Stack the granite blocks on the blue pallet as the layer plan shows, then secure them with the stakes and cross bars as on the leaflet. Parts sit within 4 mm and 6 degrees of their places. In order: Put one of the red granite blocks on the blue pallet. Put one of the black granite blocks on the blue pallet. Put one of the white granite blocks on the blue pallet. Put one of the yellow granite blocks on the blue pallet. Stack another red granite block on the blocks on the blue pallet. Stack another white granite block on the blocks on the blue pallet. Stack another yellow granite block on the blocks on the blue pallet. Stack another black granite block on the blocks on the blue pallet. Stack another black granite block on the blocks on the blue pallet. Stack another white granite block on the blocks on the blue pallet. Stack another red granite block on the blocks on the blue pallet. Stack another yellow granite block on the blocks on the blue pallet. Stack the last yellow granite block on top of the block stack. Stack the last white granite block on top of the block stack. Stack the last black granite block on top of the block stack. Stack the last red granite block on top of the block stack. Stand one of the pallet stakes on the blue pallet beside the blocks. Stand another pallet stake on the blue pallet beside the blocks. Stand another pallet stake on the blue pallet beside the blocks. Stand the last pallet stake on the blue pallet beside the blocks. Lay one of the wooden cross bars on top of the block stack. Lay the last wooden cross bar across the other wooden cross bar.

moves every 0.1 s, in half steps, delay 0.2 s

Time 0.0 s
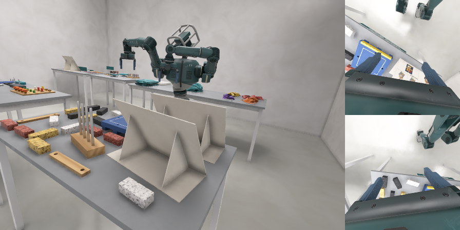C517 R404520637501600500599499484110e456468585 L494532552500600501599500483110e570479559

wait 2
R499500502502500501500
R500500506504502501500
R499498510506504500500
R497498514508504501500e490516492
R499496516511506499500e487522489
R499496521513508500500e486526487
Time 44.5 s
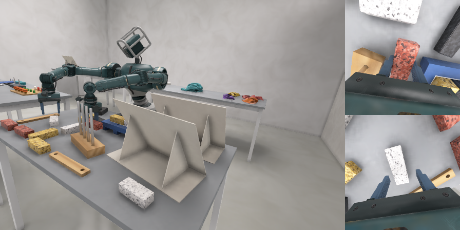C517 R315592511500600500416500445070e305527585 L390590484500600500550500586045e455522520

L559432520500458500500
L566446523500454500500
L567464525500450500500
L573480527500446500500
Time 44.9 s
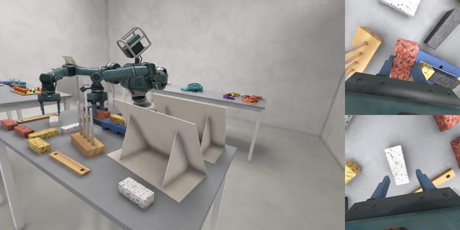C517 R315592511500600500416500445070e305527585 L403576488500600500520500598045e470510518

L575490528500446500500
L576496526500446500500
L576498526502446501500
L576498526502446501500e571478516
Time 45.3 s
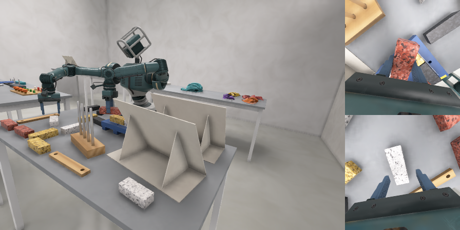C517 R315592511500600500416500445070e305527585 L417575493500600499486501599045e486505518

L576500526500444500500e571478520
L575498528500444500500e571482522
L573498527500446500500e570488524
L574500525500448500500e567490527
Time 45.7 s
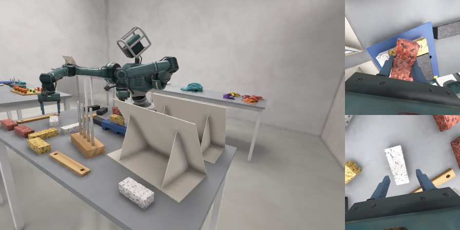C517 R315592511500600500416500445070e305527585 L434575499500600500445500583045e502501522

L574504525500448500500e566496529
L562508521502454501500e556498528
L550510519502462501500e543500523
L533508514501474498500e529504514
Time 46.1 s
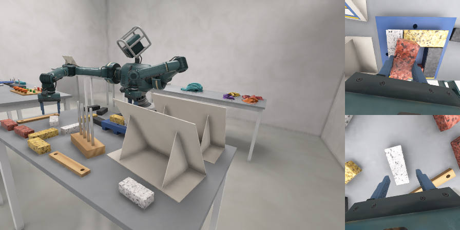C517 R315592511500600500416500445070e305527585 L447576503499600500421500562045e516500528

L521502507501486498500e516504508
L509500503501494498500
L504498501500498500500
hold
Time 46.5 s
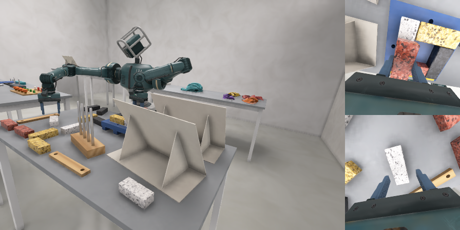C517 R315592511500600500416500445070e305527585 L452578505500600500414500551045e520500530

hold
R506502502 L499500502
R509506503 L499506502
R511512506 L500510500
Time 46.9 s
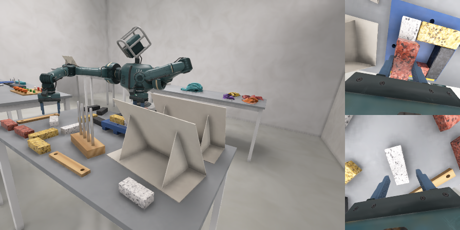C517 R315592511500600500416500445070e305527585 L452578505500600500414500551045e520500530

R509518505499498497500 L500510500e502516494
R506530502 L500510500e504522493
R502540501500500500500 L502512501500498500518e504518495
R502544501 L500508500e501508498
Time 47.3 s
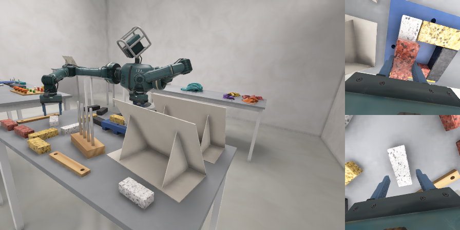C517 R317596512501600500417500445070e305528586 L452581505500600500414500551045e521503529

R500540500500500500460 L500504500
R500530500500500500460
R498520499500500500460
R500510500500500500460
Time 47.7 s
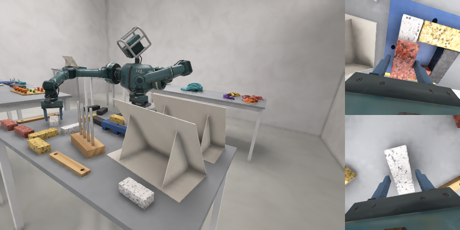C517 R317604512500600500417500445058e305532585 L452582505500600500413500550063e521505529

R500504500500500500460
R500502500500500500490
R500502500500500500490
R500502500500500500490
hold
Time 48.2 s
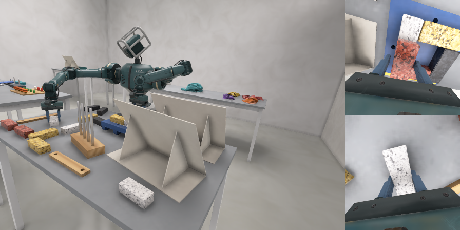C517 R317605512501600500417501445045e305532584 L452582505500600500413500550063e521505529

hold
R500486500 L500494500
R502468501 L500486500
R503438499 L500470500
R506418500498502499500 L502456501
R519424500498506499500 L506440500
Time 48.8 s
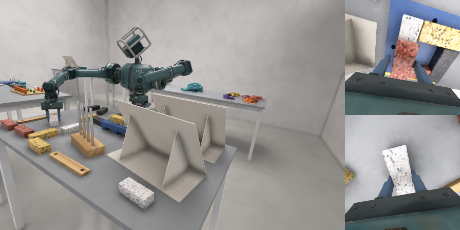C517 R317599512500600501417501445045e305530585 L452579505500600500413500550063e521504530

R540446501500512500500 L511432498
R570464501500520500500 L521426494
R590474501501526498500e513480479 L530424491
R605478502499530497500 L537422490
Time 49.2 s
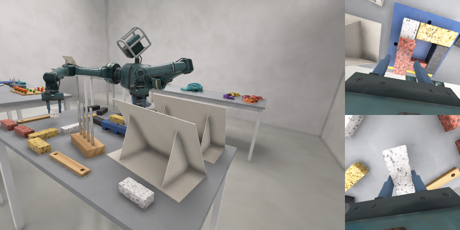C517 R325588512500600500412500452045e305525585 L455566505500600500413500550063e524500533

R611478504498534499500 L539424490e521480526
R611478502500534500500 L539426490
R611478502501534498500 L539428490
R611480504501532498500 L537438490
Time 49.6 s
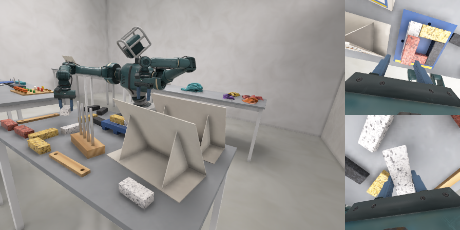C517 R345584513500600500404500471045e310522578 L461551503500600500414500550063e529497539

R611478504498534499500 L533446490
R611478504498534499500 L528456493
R611478502498534499500 L523466495
R609480502501532498500 L516478497
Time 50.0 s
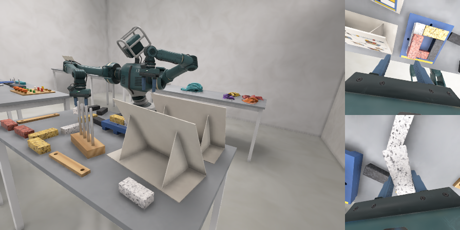C517 R368580514500600500400500495045e318519569 L469538500499600500414500550063e532496542

R609480502501532498500 L510486497
R611480504500534500500e573482453
R611482504498534499500e578478457 L502498501
R609492503498534499500
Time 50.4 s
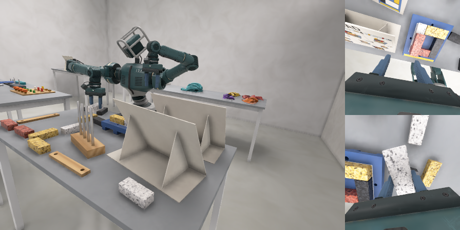C517 R391577514500600500402500518045e332516558 L472534500500600500414500550063e532495543

R605502502498532499500
R594508503501528498500
R576510501501522498500
R552508501498516499500
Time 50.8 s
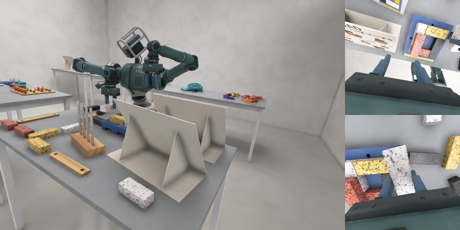C517 R413576515499600500409500541045e349515551 L472534500500600500414500550063e532495543

R531506502498510499500
R515500501
hold
R500496500
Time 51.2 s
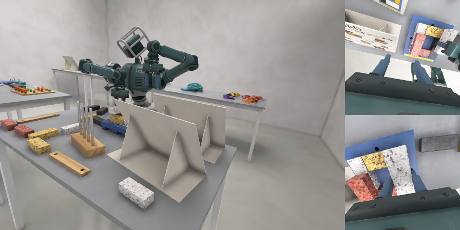C517 R423578516500600500414500550045e355516549 L472534500500600500414500550063e532495543

hold
hold
R500502500
R502506501502500501500
R502510501
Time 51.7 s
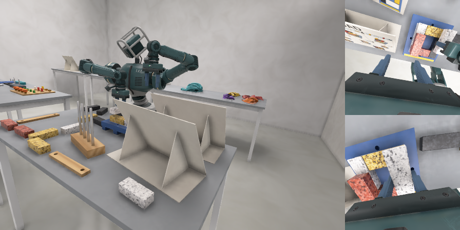C517 R423579516500600500414500550045e355516549 L472534500500600500414500550063e532495543

R502512501
R500512500
R500512500500500500518
R500508500
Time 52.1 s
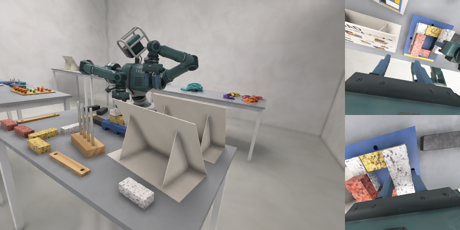C517 R424581516500600501414500550045e356517548 L472534500500600500414500550063e532495543

R500506500
hold
hold
hold
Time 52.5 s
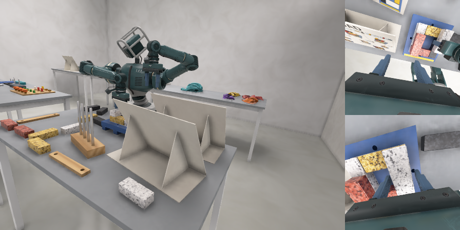C517 R424583515500600501414500550063e356518548 L472534500500600500414500550063e532495543

L500498500
R500492500e500488500 L500490500e497484501
R500474500e500472500 L500474500e497468501
R500456500e500458500 L500456500e497456501
R500448500e500452500 L500446500e496454499
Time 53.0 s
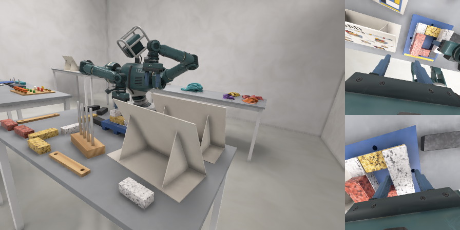C517 R424580515500600501414500550063e356515548 L472532500500600500414500550063e532492543

R500450500e500452500 L500448500e496454499
R500454500e500454500 L500456500e498456499
R500458500e500458500 L500460500e498458499
R500466500e500464500 L500466500e501462498
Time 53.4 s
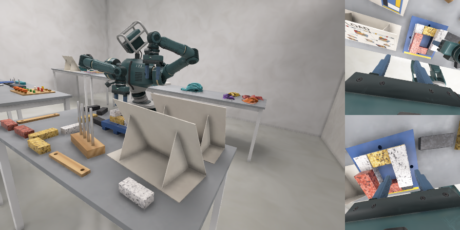C517 R424569516500600501414500550063e356506549 L472520500500600500414500550063e532483543

R500480500e501474498 L500480500e503472499
hold
hold
hold
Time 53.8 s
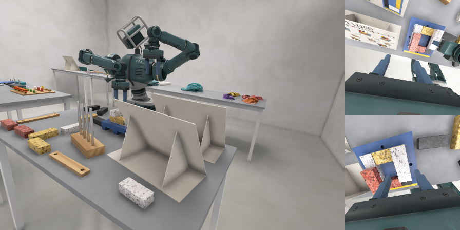C517 R424565516500600501414500550063e356500548 L472517500500600500414500550063e532477543

hold
hold
B495499492
B485496476
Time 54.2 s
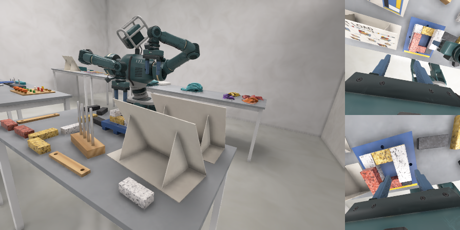C517 R424565516500600501414500550063e356500548 L472516500500600500414500550063e532477543

B473494458
B464492444
B459491437
B460491439
